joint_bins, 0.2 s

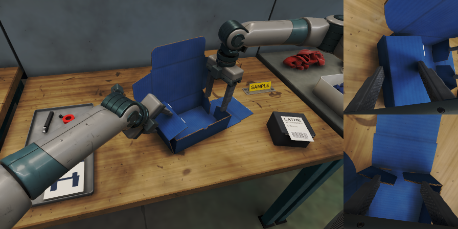R joints 89 34 -90 102 88 -89 -21, 603 -151 89, 1 0 -100, -100 2 -1, 82. L joints 82 49 -92 115 78 -40 -106, 615 88 92, 31 -63 -71, -2 -75 66, 68. Torso joints 625. Base. Camera 180 366 612, 58 -43 -69, -55 -83 5

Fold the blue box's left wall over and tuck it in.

128 128 128 128 128 128 128 164 128 128 128 128 128 128 128 136 128 128 128 128
